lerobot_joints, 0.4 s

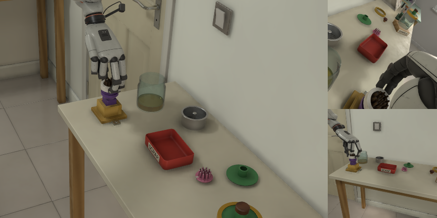R joints -14 32 84 -64 97 91, 657 19 926, -1 1 -100, -9 -100 -1, 54, tips 22 28 176, 33 104 178, 9 103 177, -14 58 84, -30 57 76. Torso joints 465. Camera -93 -1206 1751, 53 66 -54, 81 -58 9
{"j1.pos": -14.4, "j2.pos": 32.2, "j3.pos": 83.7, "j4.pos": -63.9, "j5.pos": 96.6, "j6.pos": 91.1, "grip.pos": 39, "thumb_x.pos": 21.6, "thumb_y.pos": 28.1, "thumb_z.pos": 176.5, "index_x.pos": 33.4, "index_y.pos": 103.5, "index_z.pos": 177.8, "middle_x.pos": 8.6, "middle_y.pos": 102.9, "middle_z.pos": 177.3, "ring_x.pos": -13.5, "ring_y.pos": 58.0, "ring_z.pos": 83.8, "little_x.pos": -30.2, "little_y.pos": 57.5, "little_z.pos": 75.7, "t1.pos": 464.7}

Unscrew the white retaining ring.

{"j1.pos": -12.1, "j2.pos": 17.3, "j3.pos": 105.8, "j4.pos": -60.4, "j5.pos": 56.2, "j6.pos": 76.2, "grip.pos": 29, "thumb_x.pos": 22.8, "thumb_y.pos": 42.9, "thumb_z.pos": 173.8, "index_x.pos": 32.5, "index_y.pos": 96.1, "index_z.pos": 176.8, "middle_x.pos": 8.7, "middle_y.pos": 96.3, "middle_z.pos": 175.6, "ring_x.pos": -14.7, "ring_y.pos": 59.2, "ring_z.pos": 79.9, "little_x.pos": -30.3, "little_y.pos": 58.7, "little_z.pos": 72.1, "t1.pos": 464.5}
